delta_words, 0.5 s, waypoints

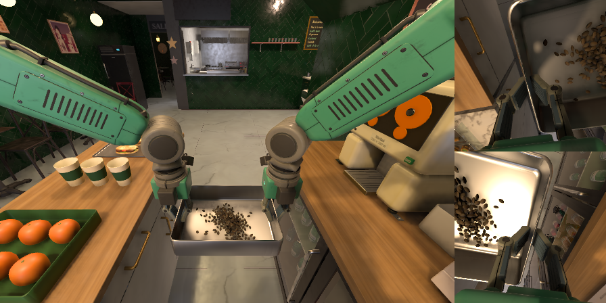R 118 355 284, -1 100 -1, 100 1 0, 4. L -119 354 283, 0 100 1, 100 0 0, 4. Base. Head 0 30. Camera 1437, 0 51 86, 100 0 0

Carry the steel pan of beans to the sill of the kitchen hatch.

R right 1 up 1 tipaway 1 close 4 L right 2 tipaway 0 close 4 B662500500
